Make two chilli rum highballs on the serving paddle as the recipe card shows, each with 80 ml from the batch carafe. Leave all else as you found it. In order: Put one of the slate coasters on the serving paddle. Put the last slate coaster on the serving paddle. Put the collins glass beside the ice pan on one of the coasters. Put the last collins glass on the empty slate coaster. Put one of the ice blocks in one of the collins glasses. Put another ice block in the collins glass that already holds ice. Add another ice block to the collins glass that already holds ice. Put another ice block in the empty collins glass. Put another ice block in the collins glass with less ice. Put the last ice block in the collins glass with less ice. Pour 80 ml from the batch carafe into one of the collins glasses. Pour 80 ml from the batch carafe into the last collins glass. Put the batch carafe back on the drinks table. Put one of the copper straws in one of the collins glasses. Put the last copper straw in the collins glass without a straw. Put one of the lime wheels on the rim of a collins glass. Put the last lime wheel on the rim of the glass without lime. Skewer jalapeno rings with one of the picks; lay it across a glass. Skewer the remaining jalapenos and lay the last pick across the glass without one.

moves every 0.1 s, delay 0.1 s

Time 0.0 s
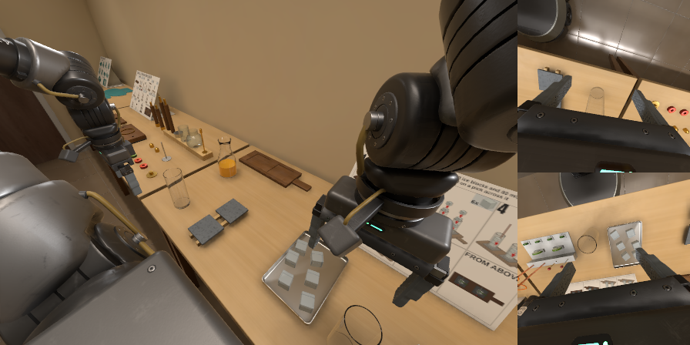C537 R536568281500600500424500565110e590496251 L406592353500600500424500565110e396489299 E541537

hold
R500499500 L500499500
R500496500e500496500 L500496500e500496500
R500491499e500491500 L500491500e500491500
R500487499e501487500 L500487500e500486500
R500484499e501484500 L500483499e500483500
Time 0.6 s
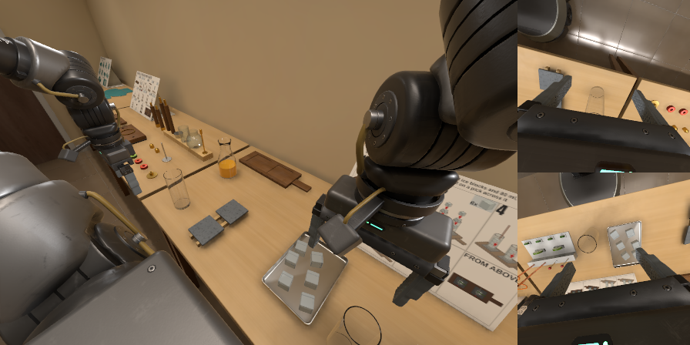C537 R536568281500600500424500565110e590495251 L406591353500600500424500565110e396489299 E541537

R501480500e500480500 L500479499e500480500
R501476500e500477499 L501476500e500478499
R500472500e499475498 L501472500e501476498
R500473500e499475498 L500473500e501476498
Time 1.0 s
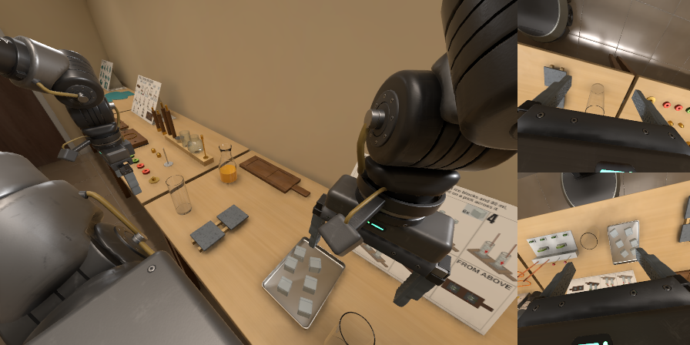C537 R536568281500600500424500565110e590495250 L406591353500600500424500565110e396488299 E541537

R500477500e499477499 L500477499e501477499
R500479500e500479500 L500480499e500479500
R500479500e500479500 L500479500e500479500
R500480500e501479501 L500479500e500479501
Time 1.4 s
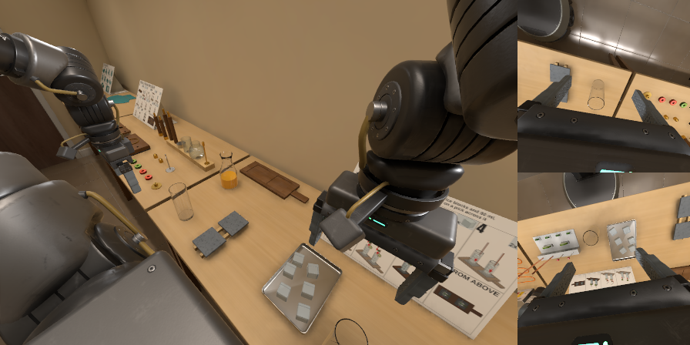C537 R536566281500600500424500565110e590494250 L406590353500600500424500565110e397488298 E541537

R500479500e501479501 L500479500e500478501
R500478499e500478500 L500478499e500478500
R500478500e500478500 L500478500e500478500
R501478500e500478500 L500477500e500478500
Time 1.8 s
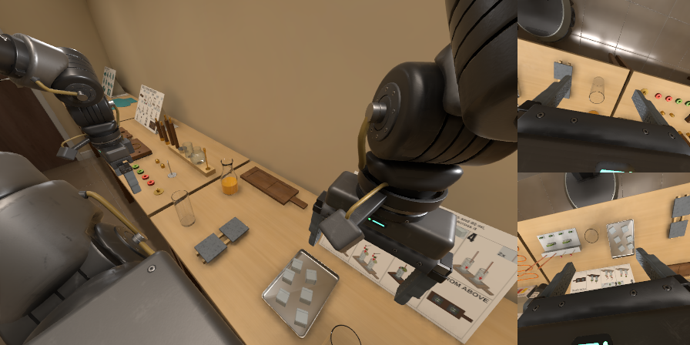C537 R536567281500600500424500565110e590495250 L406590353500600500424500565110e397488298 E541537

R501478500e500478500 L500478500e500479500
R500479500e500479500 L500479500e500479500
R500479499e500479500 L500479499e500479500
R500478499e500478500 L500478500e500478500
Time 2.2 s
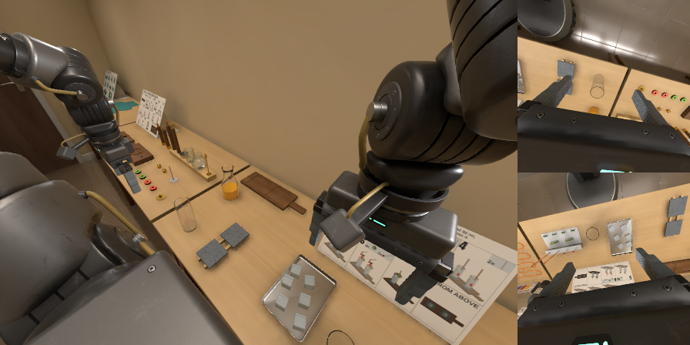C537 R536567281500600500424500565110e590495250 L406590353500600500424500565110e397488298 E541537

R500478500e500478500 L500478500e500478500
R500479500e500479500 L501479500e500479500
R500480500e500480500 L501480500e499480500
R501479500e500479500 L500479500e500479500
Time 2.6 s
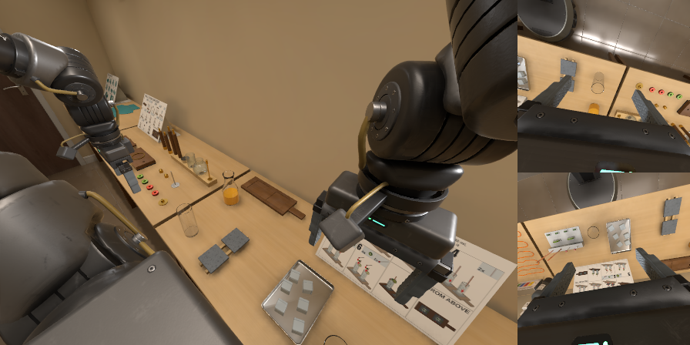C537 R536566281500600500424500565110e590494250 L406590353500600500424500565110e397488298 E541537

R500478500e500478500 L500478500e500478500
R500479499e500479500 L500478499e500479500
R500479499e500479500 L500479499e500479500
R500478500e500479500 L500478499e500479500
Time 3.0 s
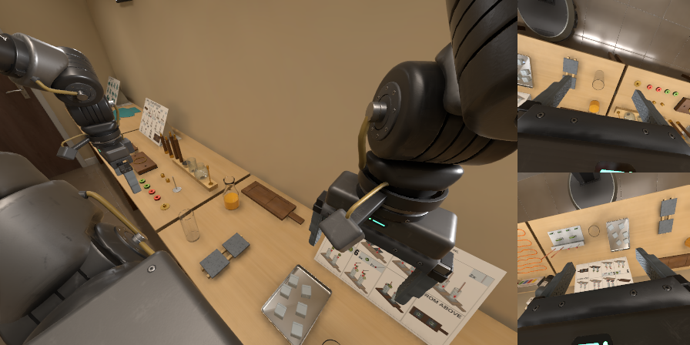C537 R536566281500600500424500565110e590494250 L406590353500600500424500565110e397488298 E541537

R500478500e500479500 L500478500e500479500
R500480500e500479500 L500479500e500479500
R501480500e501479500 L500480500e500479501
R501479500e501479500 L500479500e500479500
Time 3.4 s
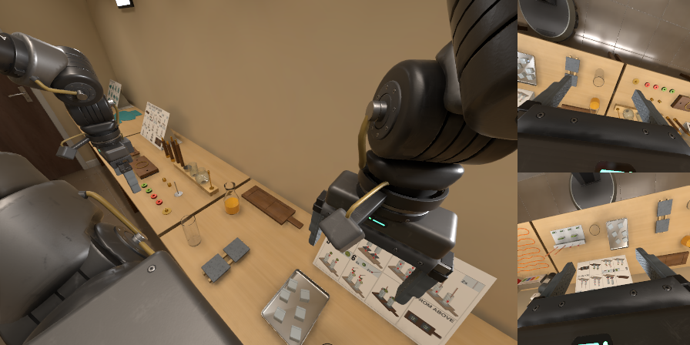C537 R536566281500600500424500565110e590494250 L406590353500600500424500565110e397488298 E541537

R500479499e500480500 L501479500e500479500
R500482499e501481501 L500482499e499481501
R500487499e501484503 L500487499e498483503
R500491500e501489503 L500491500e498489502
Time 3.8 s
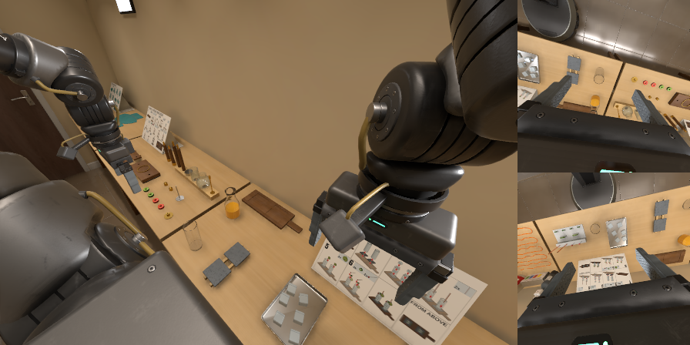C537 R536567281500600500424500565110e590495250 L406590353500600500424500565110e396488298 E541537

hold
L501498500
hold
hold
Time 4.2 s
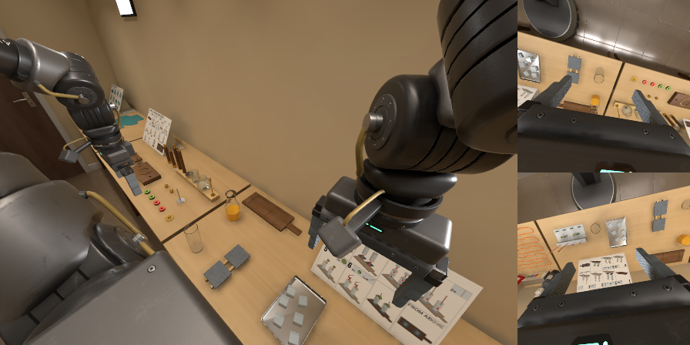C537 R536569281500600500424500565110e590496251 L406592353500600500424500565110e396489299 E541537

hold
hold
B500500498
B500500492
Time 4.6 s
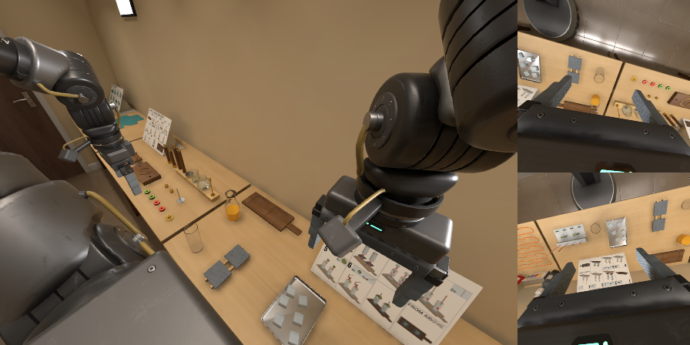C537 R536568281500600500424500565110e590496251 L406591353500600500424500565110e396489299 E541537

L500500500 B500500485
B500500477
R502499499 L502499500 B500500470
B500500463
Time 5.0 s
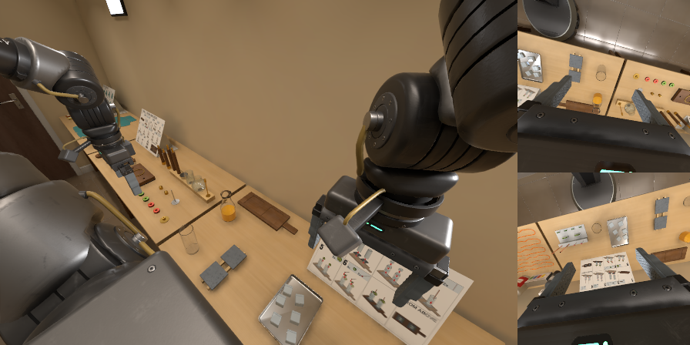C537 R536568281500600500424500565110e590496251 L406592353500600500424500565110e396489299 E541537

L502499500 B500500457
B500500450
L501500500 B500500444
R501500499 B500500439
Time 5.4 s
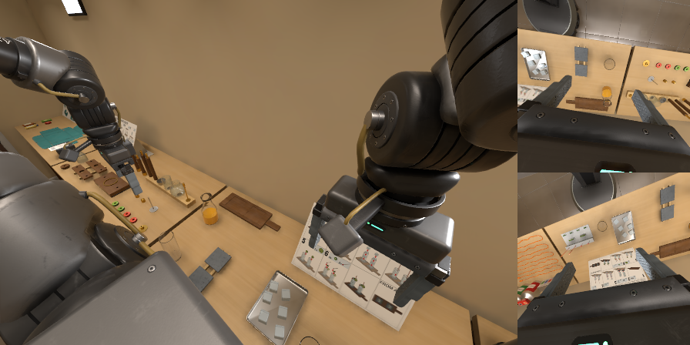C537 R536568281500600500424500565110e590496251 L407591353500600500424500565110e396489299 E541537

B500500435
B500500430
B500500426
L501499500 B500500423
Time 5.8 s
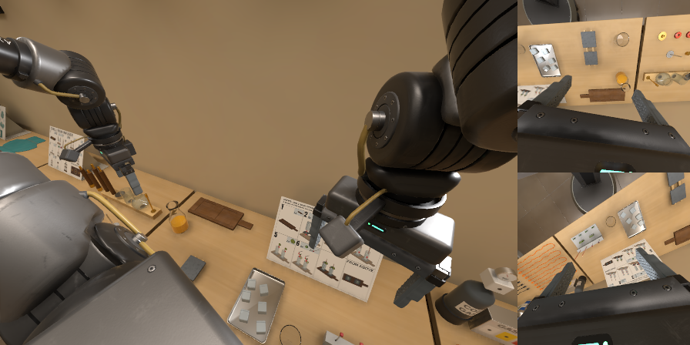C537 R536568281500600500424500565110e590496250 L407592353500600500424500565110e396489299 E541537

B500500418
B500500417
B500500415
R501500499 B500500413
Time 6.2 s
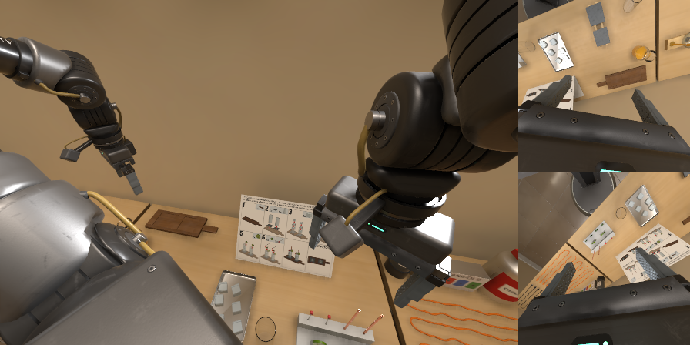C537 R536568281500600500424500565110e590496250 L407591354500600500424500565110e396489299 E541537

B500500412
B500500411
L501499499 B500500413
B500500414
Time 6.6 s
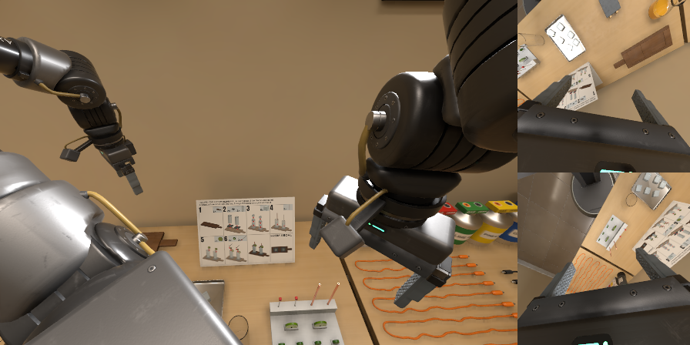C537 R536568281500600500424500565110e590496250 L407591354500600500424500565110e396489299 E541537

B500500417
B500500418
B500500423
B500500425
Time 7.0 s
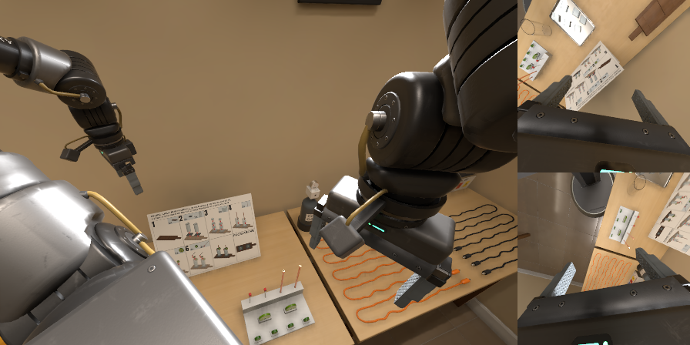C537 R536568281500600500424500565110e590496250 L407591354500600500424500565110e396489299 E541537

B500500430
L499500499 B500500433
B500500439
B500500444
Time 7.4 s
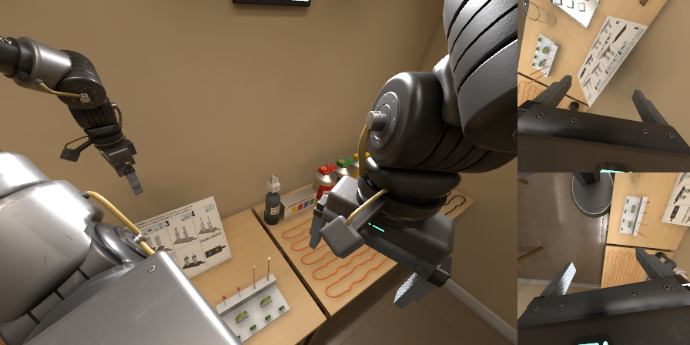C537 R536568281500600500424500565110e590496250 L407591354500600500424500565110e396489299 E541537

B500500451
L499500499 B500500457
R499500500 B500500463
B500500470
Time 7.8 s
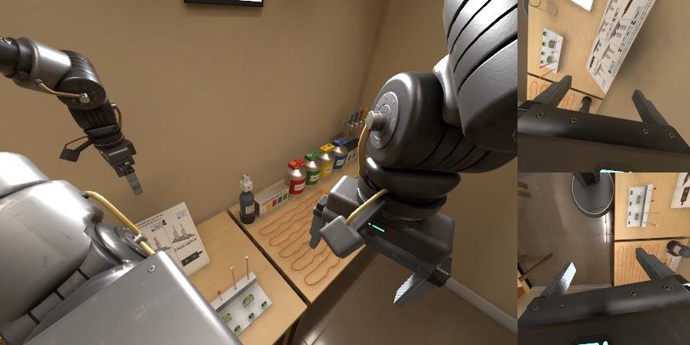C537 R536568281500600500424500565110e590496251 L407591354500600500424500565110e396489299 E541537

B500500478
L499500499 B500500486
R499499500 L498500499 B500500492
B497500497
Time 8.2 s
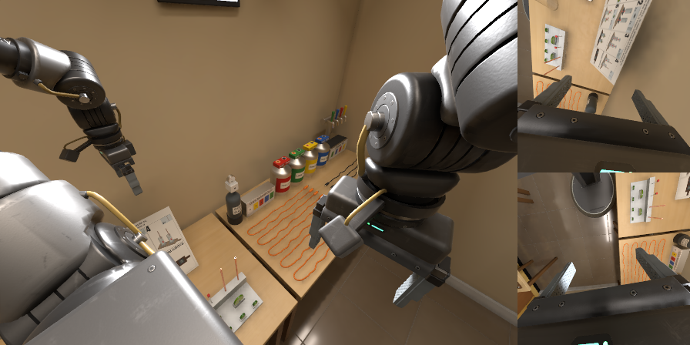C537 R536568281500600500424500565110e590496251 L407591353500600500424500565110e396489299 E541537

B490500500
B480500501
B469500501
B459500501
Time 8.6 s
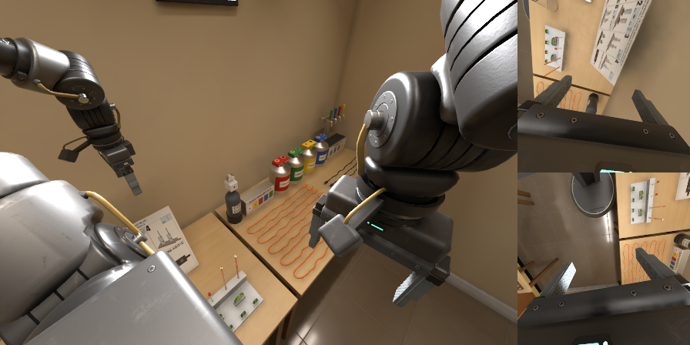C537 R536568281500600500424500565110e589495249 L406592353500600500424500565110e395489297 E541537

B451500501
B443500501
B438500501
B434500500
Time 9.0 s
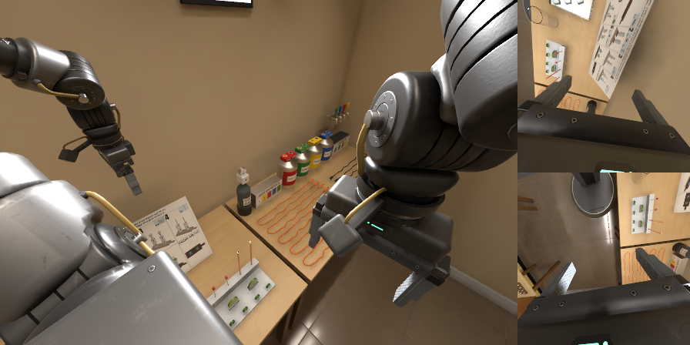C537 R536568281500600500424500565110e590496251 L406591353500600500424500565110e396489299 E541537

B431500500
B429500500
B431500501
L500499499 B433500501
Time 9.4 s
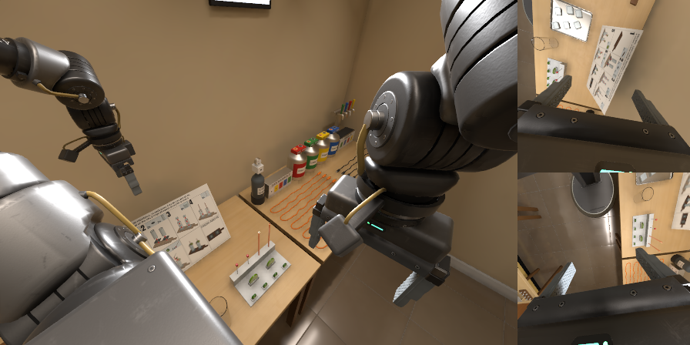C537 R536568281500600500424500565110e587495248 L406592353500600500424500565110e393489296 E541537

B437500501
B442500501
B448500500
B457500500
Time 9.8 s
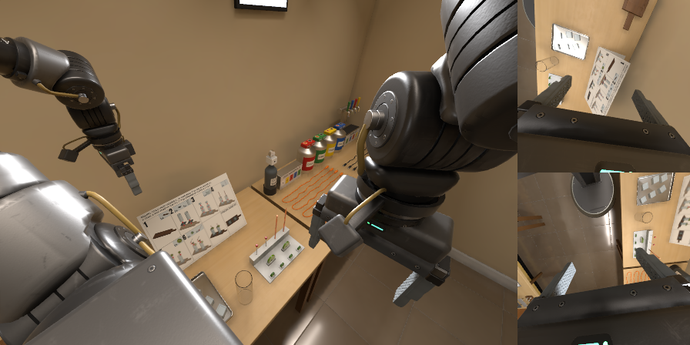C537 R536568281500600500424500565110e591496251 L407591353500600500424500565110e396489299 E542537

B466500500
B476500501
B486500500
B495500502
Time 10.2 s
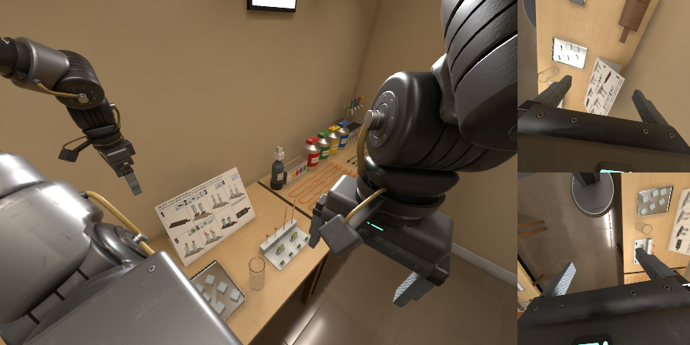C537 R536568281500600500424500565110e591496252 L407591354500600500424500565110e397489300 E542537

B500500510
B501500523
L499500500 B501500536
R496499499 L496500498 B500500548
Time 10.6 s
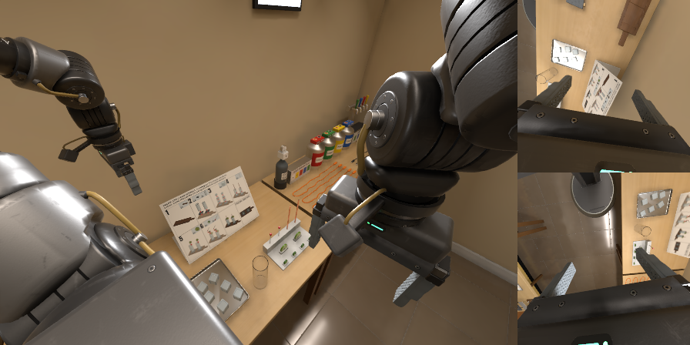C537 R536568281500600500424500565110e589495250 L406591353500600500424500565110e395489298 E541537

R495499498 L495500497 B500500558
B500500567
L499500499 B500500572
B500500577
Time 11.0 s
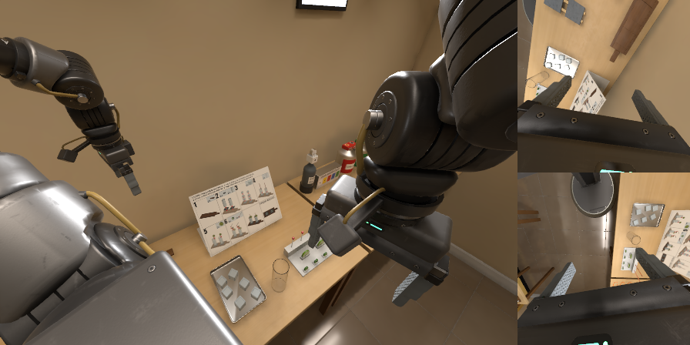C537 R536568281500600500424500565110e589496253 L406591353500600500424500565110e394489296 E541537

R501500500 B500500578
B500500579
B500500576
B500500571
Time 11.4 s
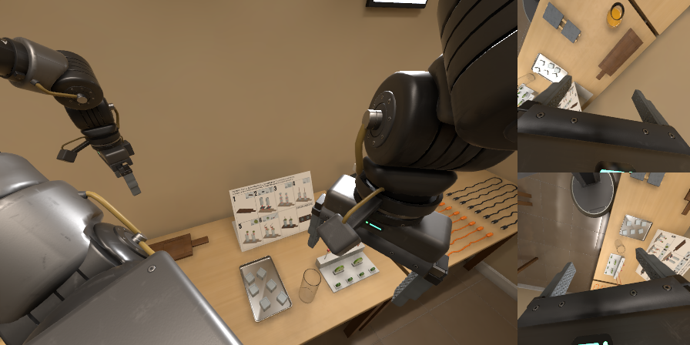C537 R536568281500600500424500565110e589496251 L406591353500600500424500565110e395489298 E541537

B500500563
B500500555
B500500544
L503499500 B500500533
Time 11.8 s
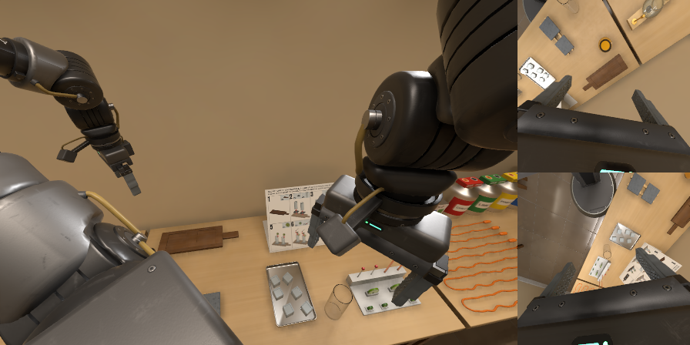C537 R536568281500600500424500565110e590495251 L406592353500600500424500565110e396489298 E542537

B500500519
R501500499
R502500499 L502500501
hold
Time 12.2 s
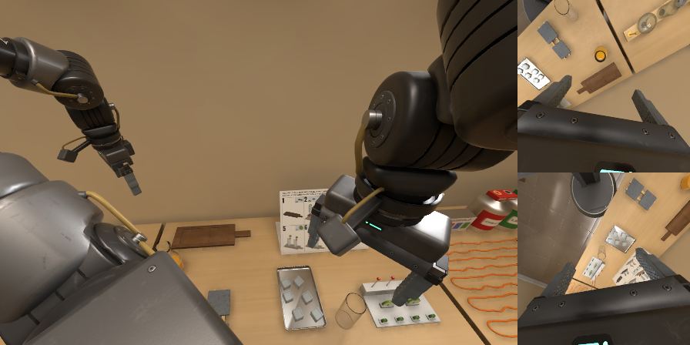C537 R536568281500600500424500565110e590496251 L406591353500600500424500565110e396489299 E541537

hold
hold
hold
L504514496500503500492e488514504
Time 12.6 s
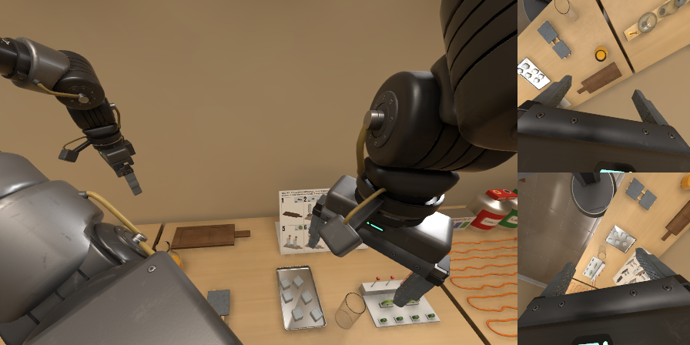C537 R536568281500600500424500565110e590496251 L406591353500600500424500565110e396489299 E541537

L510529492500507500500e481524509
L516540490500510500500
L518545488500511500500
L521547486500511500500
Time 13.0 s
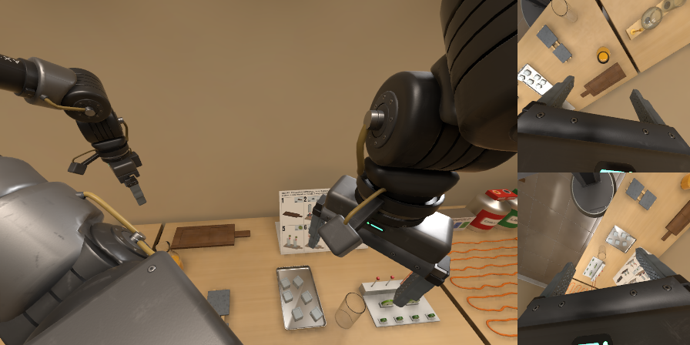C537 R536568281500600500424500565110e590496251 L410602351500600500430500571102e391496303 E541537

L522547485500511500500
L524546485500512500500
L524546484500512500500
L524545484500511500500
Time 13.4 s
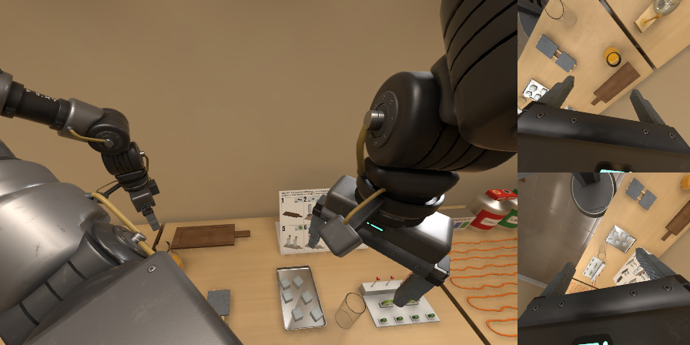C537 R536568281500600500424500565110e590496251 L419621345500600500442500582102e387509314 E541537

L525545484500511500500
L526545484500512500500
L526543484500512500500
L527544482500512500500
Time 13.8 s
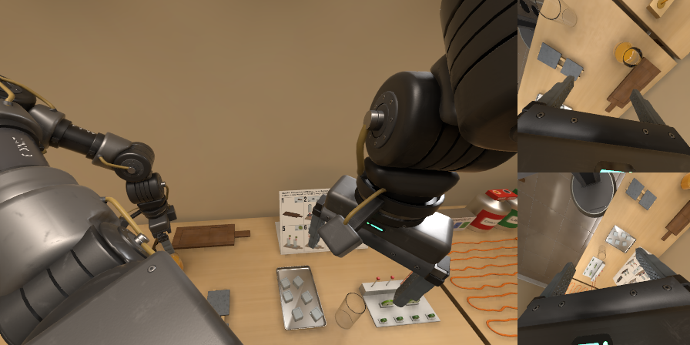C537 R536568281500600500424500565110e590495251 L428638340500600500455500589102e387528326 E541537

L527543483501511500500
L527545483500511500500
L527544483500511500500
L527543483500511500500
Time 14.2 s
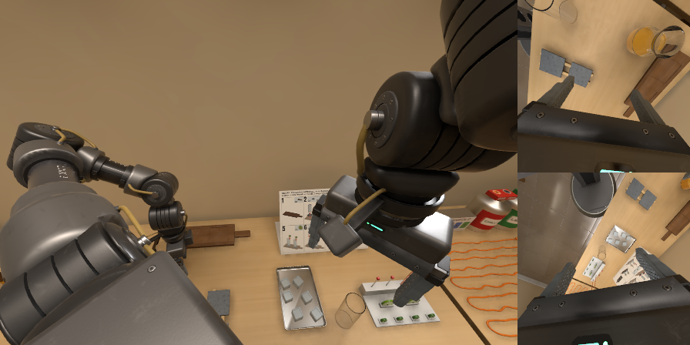C537 R536568281500600500424500565110e590496251 L439656333500600500470500596102e389556334 E541537

L527543483501511500500
L526543483501509500500
L526544483500506500500
L523540484500503500500
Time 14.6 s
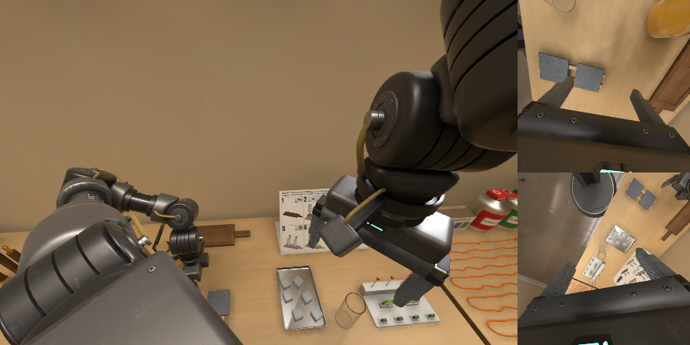C537 R536568281500600500424500565110e590496251 L452677325500600500487500599102e396584334 E541537

L521536486500502500500
L517529489
L513523492
L509517494
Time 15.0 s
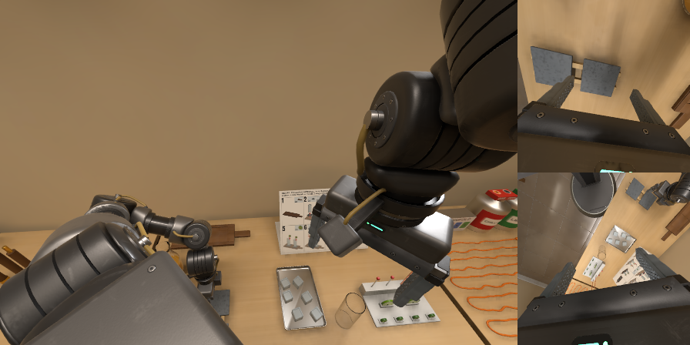C537 R536568281500600500424500565110e590496251 L461692320500600500491500600102e403601331 E541537

L506510496
L503505498
hold
hold
